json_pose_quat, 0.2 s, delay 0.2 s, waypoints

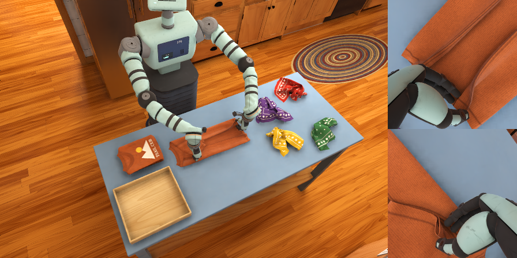R 594 -110 874, -51 0 -86, 86 1 -51, 20, tips 13 23 105, 18 56 105, 3 56 105. L 525 208 871, -73 0 -68, -68 0 73, 20, tips 13 -23 105, 18 -56 105, 4 -56 105. Base. Camera 1193 -445 2098, -50 27 -82, 44 90 3
{"right": {"position": [0.594, -0.110, 0.874], "rotation": [0.187, -0.679, -0.684, 0.189], "gripper": 0.020, "thumb": [0.013, 0.023, 0.105], "index": [0.018, 0.056, 0.105], "middle": [0.003, 0.056, 0.105]}, "left": {"position": [0.525, 0.208, 0.871], "rotation": [0.284, 0.647, -0.648, -0.283], "gripper": 0.020, "thumb": [0.013, -0.023, 0.105], "index": [0.018, -0.056, 0.105], "middle": [0.004, -0.056, 0.105]}, "base": [0.000, 0.000, 0.000]}

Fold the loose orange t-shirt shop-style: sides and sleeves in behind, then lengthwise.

{"right": {"position": [0.598, -0.110, 0.874], "rotation": [0.161, -0.688, -0.689, 0.162], "gripper": 0.021, "thumb": [0.013, 0.022, 0.104]}, "left": {"position": [0.527, 0.208, 0.871], "rotation": [0.242, 0.664, -0.666, -0.239]}}
